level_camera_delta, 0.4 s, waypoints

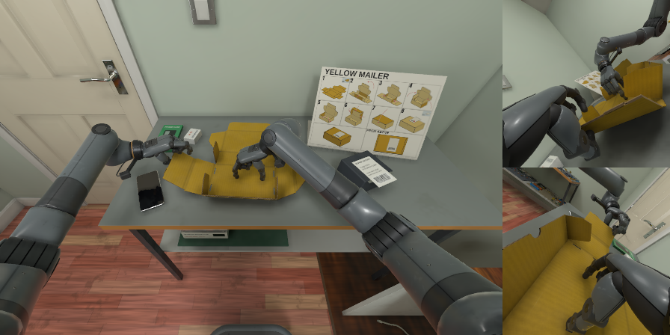R -12 537 469, -3 100 1, -98 -3 18, 52, tips 19 -5 123, 27 85 126, 6 44 74, -13 40 65. L -233 493 515, 61 75 24, -71 66 -26, 21, tips 20 -22 108, 26 -74 109, 6 -44 75, -13 -40 67. Base. Head 0 47. Camera 555, 0 73 68, 100 0 0

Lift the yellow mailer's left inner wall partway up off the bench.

R500521498499499498499t498505501i501509500m500500500r500500500 L535465501499500502501t499501500i500500500m500500500r500500500 B500500501
